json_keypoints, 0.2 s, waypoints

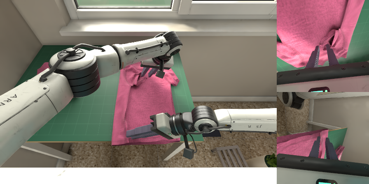R 289 24 799, 0 82 -57, 0 57 82, 20. L 597 -42 804, 33 24 -91, -9 97 23, 26. Base. Head 0 55. Camera 142 0 1295, 57 0 -82, 0 -100 0
{"right": {"points": [289.4, -74.3, 867.4, 289.2, 12.7, 782.3, 289.1, 35.3, 814.7]}, "left": {"points": [557.9, -71.2, 913.4, 595.0, -19.5, 809.0, 599.2, -64.6, 798.5]}, "base": [0.0, 0.0, 0.000], "head": [-0.001, 0.962]}

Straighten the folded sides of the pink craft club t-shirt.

{"right": {"points": [289.3, -74.3, 867.2, 289.1, 12.7, 782.3, 289.1, 35.4, 814.7]}, "left": {"points": [557.6, -68.8, 915.2, 595.2, -18.3, 810.4, 598.9, -63.5, 800.3]}}
